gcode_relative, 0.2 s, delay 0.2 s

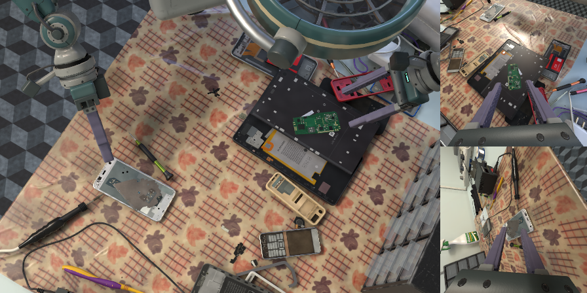R 419 33 70, 48 60 -64, -40 -50 -77, 31. L 117 381 93, 37 -48 -80, -79 -61 0, 55. Camera 600 310 1056, -28 -10 -95, -50 87 6

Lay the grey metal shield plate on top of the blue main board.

T1 G91 G1 X-1.4 Y-2.0 Z3.0 A0.0 B0.0 C0.0 S40.1
